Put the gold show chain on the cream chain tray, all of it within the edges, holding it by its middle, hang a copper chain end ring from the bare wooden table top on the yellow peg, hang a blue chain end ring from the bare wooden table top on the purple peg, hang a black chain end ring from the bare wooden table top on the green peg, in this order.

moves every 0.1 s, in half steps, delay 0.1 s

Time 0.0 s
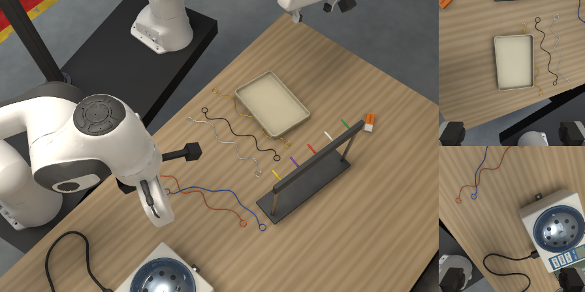C563 R462704332513599502536498407080e338661309 L548702438494596473416481450080e476651546

hold
Le513510511
Le537528527
Le552544537
Le557550535
Le557554531
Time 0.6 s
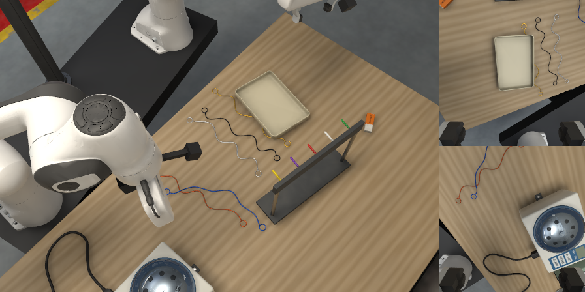C563 R462704332513599502536498407080e338661309 L548702438494596473416481450080e482656551

Le557558527
L500500500500500500460e556560523
L496508498498500498460e536546517
L487520495498500496469e509522515
L473542492493498493500e494514525
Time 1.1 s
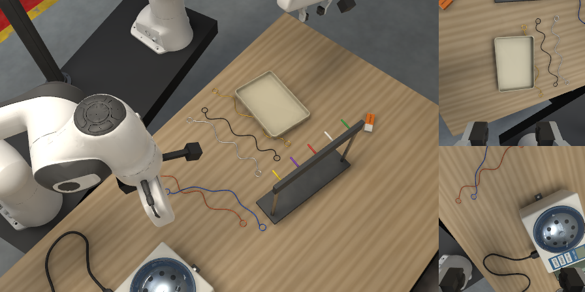C563 R462704332513599502536498407080e338661309 L547703438495596472416481450030e496671558

L465564487489496487500e485518536
L457580488486496483500e481520538
L450588485484496481500
L450592483482496480500
L450592483482496480500
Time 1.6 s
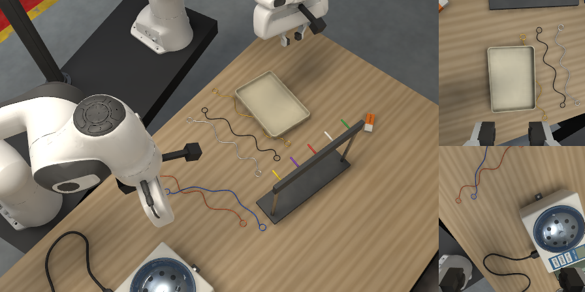C563 R462704332513599503536498407080e338661309 L536723434510592462415488448028e493675566

L450594483482496482500e489486495
L450596483482496482500e506488483
L452594482482496482500e519486468
L454590482482498482500e533492461
L458588484484498483500e551522469
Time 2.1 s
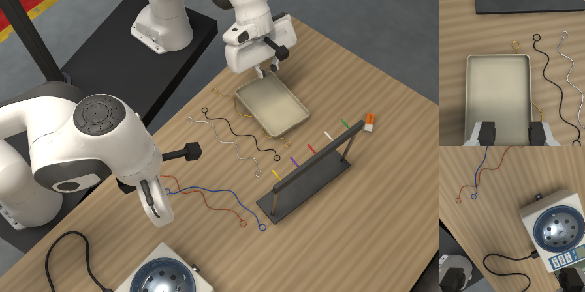C563 R462704332513599502536498407080e338661309 L523749429528581449416495445028e492671562

L464590483486498483500e567556482
L468590483489498485500e569572484
L474586482491498489500e562572480
L483568486493500495500
L491544491498500498500
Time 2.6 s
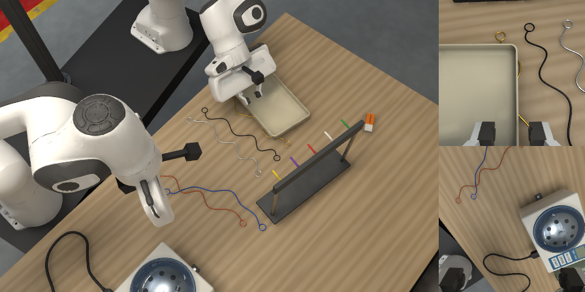C563 R462704332513599502536498407080e338661309 L514773424540570441417500444028e510686556

L498524496
hold
L500502500
hold
hold
L502502498
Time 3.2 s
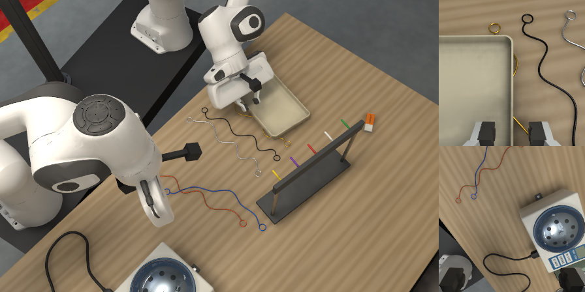C563 R462704332513599502536498407080e338661309 L514778423540570441417500444028e514691553

L504506496
L505514491
L505520491
L505522491
L503522494
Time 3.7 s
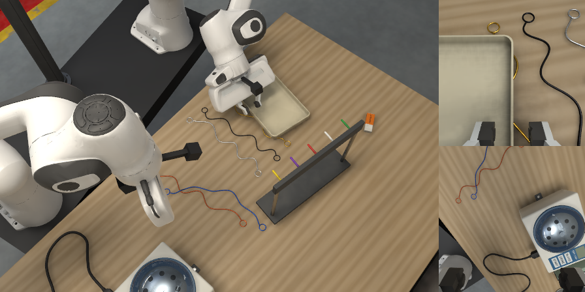C563 R462704332513599502536498407080e338661309 L515781422540570441417500444028e516693551

L502518496
L502510498
hold
L500502500
hold
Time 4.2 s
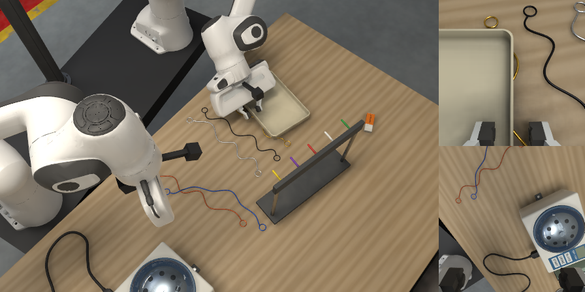C563 R462704332513599502536498407080e338661309 L515784421540570441417500444028e518695549

L500500500500500500493
hold
hold
hold
L500500500500500498493
hold
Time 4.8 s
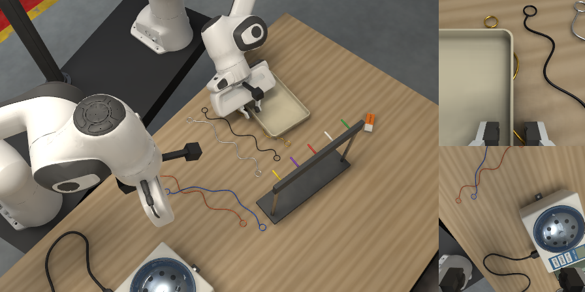C563 R462704332513599502536498407080e338661309 L515784421540570441417500444021e518695549

L500502500500500500495
hold
L500500500500500500497
Le500508504
L500500498500500500497
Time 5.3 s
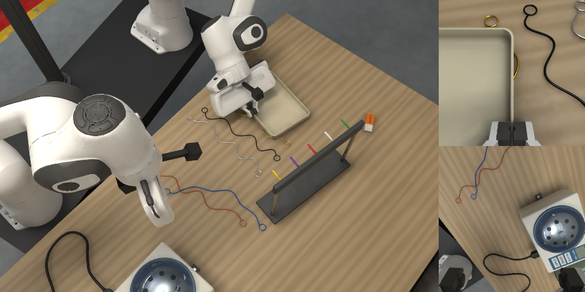C563 R462704332513599502536498407080e338661309 L515784421540570441417500444003e518695549

hold
hold
L500500500498500500504
hold
hold
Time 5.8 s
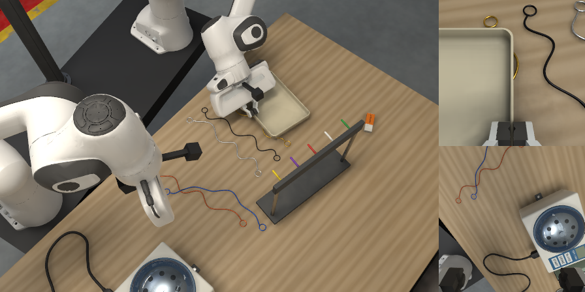C563 R462704332513599502536498407080e338661309 L515784421540570441417500444003e518696550

hold
hold
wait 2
L500496502
L502490502
L509486507
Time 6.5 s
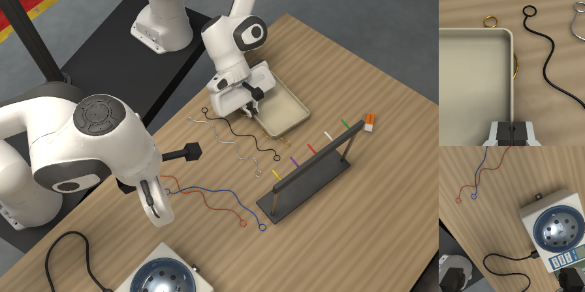C563 R462704332513599502536498407080e338661309 L515784421540570441417499444003e518696550

L515488515
L524494522
L530500523
L526506522
L520512516
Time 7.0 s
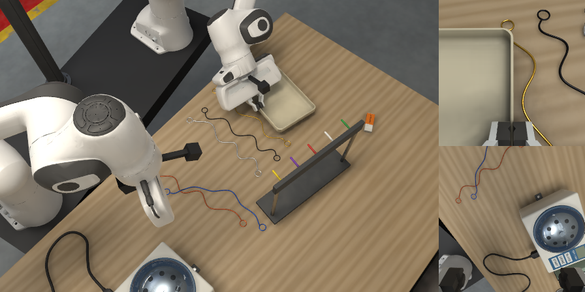C563 R462704332513599502536498407080e338661309 L520782425540570440417499444003e514693554

L511512509502500498500
L504508504
L500504500
L500504500
hold
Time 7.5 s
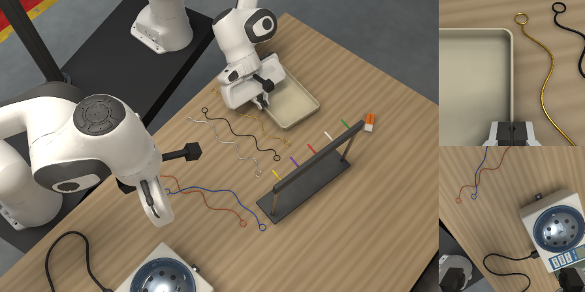C563 R462704332513599502536498407080e338661309 L523785427540570441417500444003e514694555

L500504500498500500525
hold
hold
hold
hold
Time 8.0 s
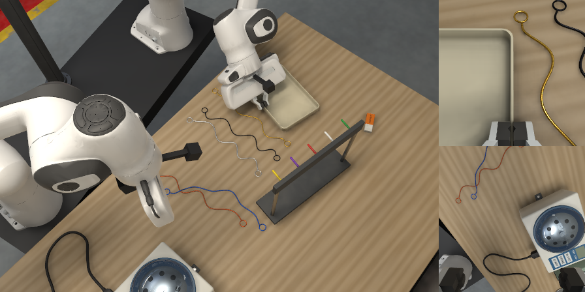C563 R462704332513599502536498407080e338661309 L523785427539571441417500444003e514694555

hold
hold
hold
L500496500
L500486500500498500496e495498507
L500474500502494504500
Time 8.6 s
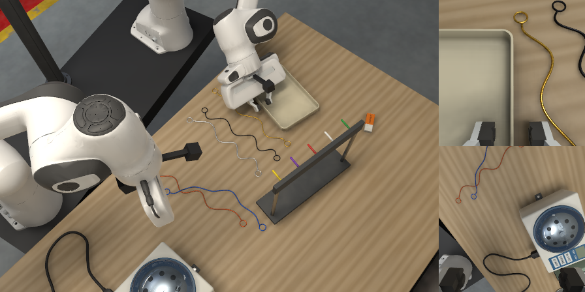C563 R462704332513599502536498407080e338661309 L523785427540570441417500444028e514693555

L496466498507490509500
L492464497514482517500
L485468493520476524500
L477478488525472530500
L472490484525470532500e502466452
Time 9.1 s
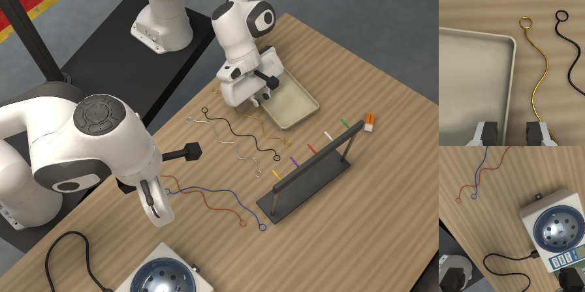C563 R462704332512599502536498407080e338661309 L521776427537581454426496433024e510682550

L471502487525468532500e512486453
L473512488525470530500e518498452
L475522488525470530500
L481532492525470530500
L487534495520478526500
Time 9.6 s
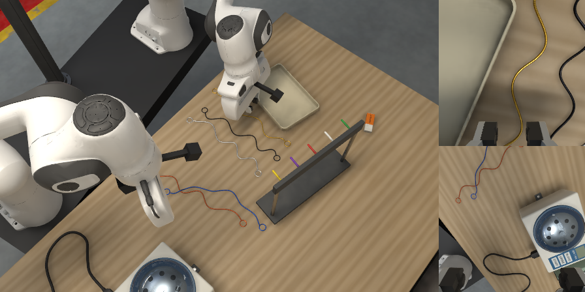C563 R462704332512599502536498407080e338661309 L514778423519597484451495413024e514678537

L492530497514484519500
L496520498509490509500
L498512498504496504500
L500506500
hold
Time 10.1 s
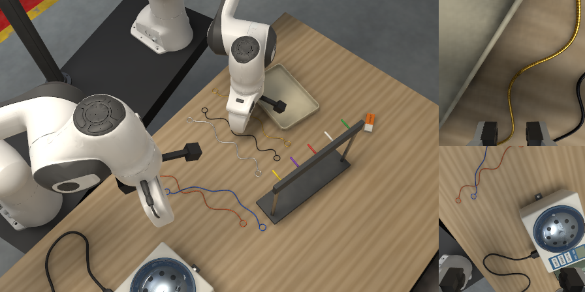C563 R462704332513599502536498407080e338661309 L511785422505600499465500406024e518682529

hold
L500506500
L502512502
L500514500
L500514500
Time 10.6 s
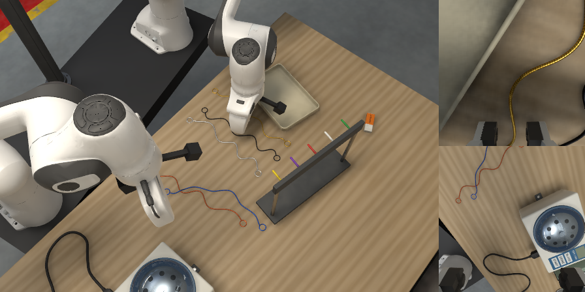C563 R462704332513599502536498407080e338661309 L512786422505600498464500407024e519683529

L500512500
L502506500
L500502500
L500502500
hold
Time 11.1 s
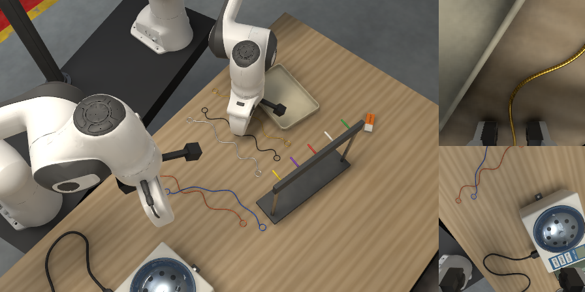C563 R462704332513599502536498407080e338661309 L512789422505600498464500407024e519684528

L500502500
hold
L500502500
L500502500
L500502500
hold
L500504500
hold
hold
L500506500
hold
hold
L500504500
L500500500500500500494
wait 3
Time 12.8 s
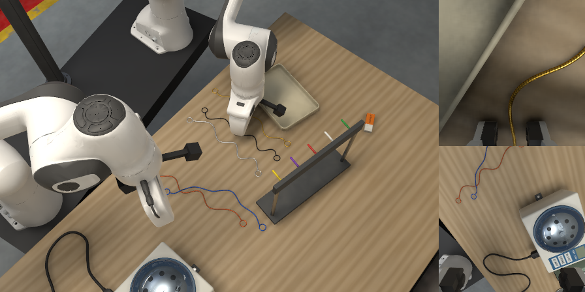C563 R462704332513599502536498407080e338661309 L512789422505600498464500407024e520684528

L500500502500500500494
hold
L500500500500500500497
hold
L500500500500500500497
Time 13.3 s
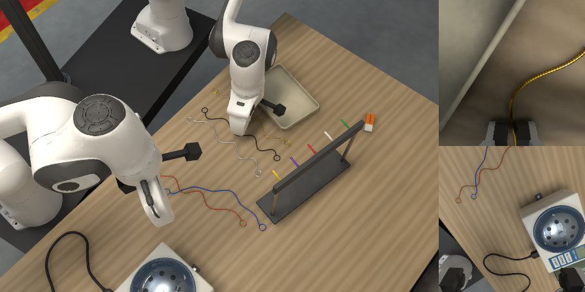C563 R462704332513599502536498407080e338661309 L512789422505600498464500407007e520684528

hold
hold
hold
L500496500500500500497
L500490500
L500480500500500496500
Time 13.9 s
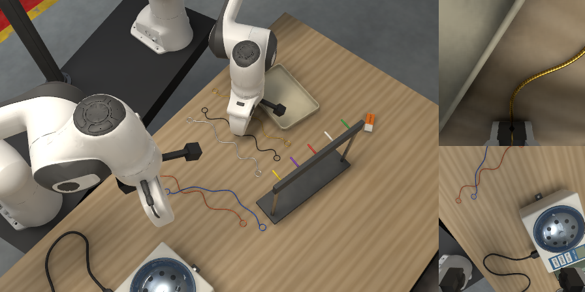C563 R462704332513599502536498407080e338661309 L512789422505600498464500407002e519684529

L502468500497500494504
L502454500497500492500
L502444500497500488500e478470518
L500432498495500484500
L502422500492500483500
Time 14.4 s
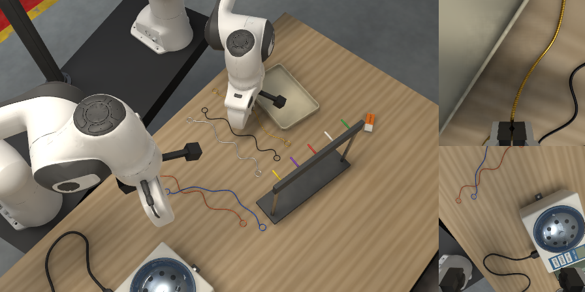C563 R462704332512599503536498407080e338661309 L512779422512599496464500407002e515678532

L504414502492500479500
L506410503492500475500e455464538
L513408511491500473500e456474546
L520412518489500473500e455480554
L526424526489500473500e455490560
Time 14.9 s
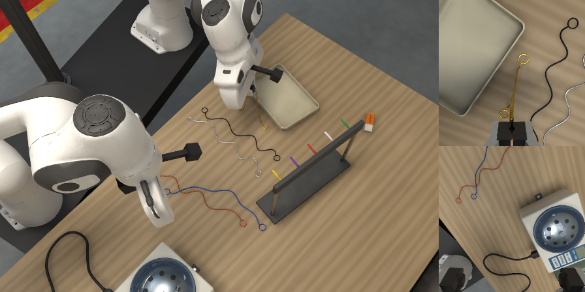C563 R462704332512599503536498407080e338661309 L514755424533594488464500407002e503667542

L535436535489498473500e458500564
L542450544489498473500e458510568
L545460550489500473500e458516570
L545474550492500477500e460520564
L542484546492500481500e463520554
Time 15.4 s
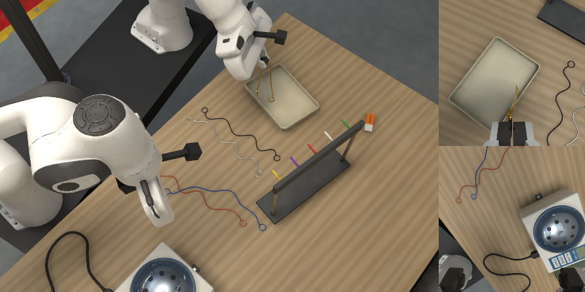C563 R462704332513599503536498407080e338661309 L522739433554582479464500407002e491668560

L536494541494500482500e468518543
L527498534495498486500
L520500522497498492500
L511500513500500496500
L505500506
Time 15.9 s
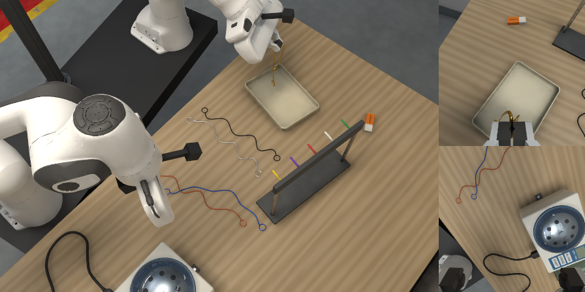C563 R462704332513599503536498407080e338661309 L532736444566571475465500406002e483672571

hold
hold
hold
hold
hold
